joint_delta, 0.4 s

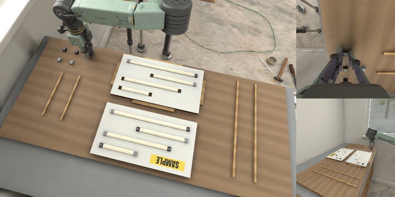R joints -41 107 84 127 74 85 0, 569 -154 44, 0 0 -100, 100 8 0, 16. Torso joints 590. Base. Camera 971 246 737, -36 -9 -93, -31 95 3

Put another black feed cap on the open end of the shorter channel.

R482510472496476516515484 B500500500
